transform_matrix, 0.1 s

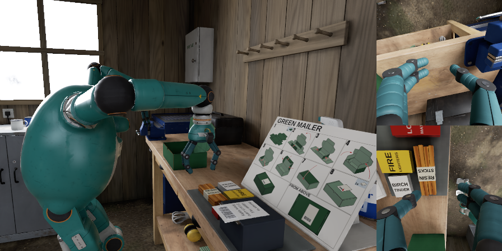R 401 -412 112, 0 0 -100, -100 -4 0, 67, tips 0 -43 146, 12 41 146, -12 42 147. L 341 399 146, 24 8 -97, 22 97 13, 39, tips 0 28 145, 12 -28 147, -12 -28 147. Base. Camera 125 -1139 375, 30 94 -16, 95 -30 1
right matrix: 0.037 -0.999 -0.004 0.401 -0.999 -0.037 0.003 -0.412 -0.003 0.004 -1.000 0.112; gripper: 0.067; thumb: 0.000 -0.043 0.146; index: 0.012 0.041 0.146; middle: -0.012 0.042 0.147
left matrix: -0.945 0.219 0.242 0.341 0.244 0.967 0.078 0.399 -0.216 0.133 -0.967 0.146; gripper: 0.039; thumb: 0.000 0.028 0.145; index: 0.012 -0.028 0.147; middle: -0.012 -0.028 0.147
base: 0.000 0.000 0.000

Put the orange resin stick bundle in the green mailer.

right matrix: 0.038 -0.999 -0.002 0.399 -0.999 -0.038 0.003 -0.412 -0.003 0.002 -1.000 0.113; index: 0.012 0.042 0.146
left matrix: -0.945 0.219 0.244 0.339 0.244 0.967 0.078 0.399 -0.219 0.133 -0.967 0.147; index: 0.012 -0.028 0.146
base: 0.034 -0.008 -0.005
